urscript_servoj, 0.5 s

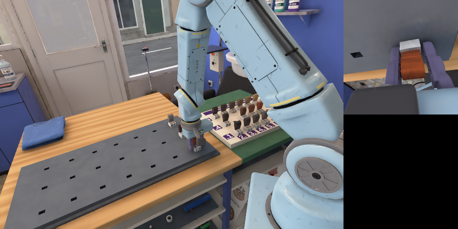R joints 23 35 -7 132 12 16 -8, 389 -176 39, 0 0 -100, -64 -77 0, 30. Torso joints 572. Base. Camera 178 362 495, 41 -78 -48, -91 -41 -10
servoj([0.3980, 0.6026, -0.1140, 2.3070, 0.2008, 0.2797, -0.1370])
rq_move(147)
set_torso([0.572])
set_base([0.000, 0.000, 0.0000])

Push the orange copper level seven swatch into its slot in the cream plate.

servoj([0.4031, 0.6032, -0.1126, 2.3079, 0.2005, 0.2770, -0.1392])
rq_move(255)
set_base([0.000, 0.000, -0.0002])
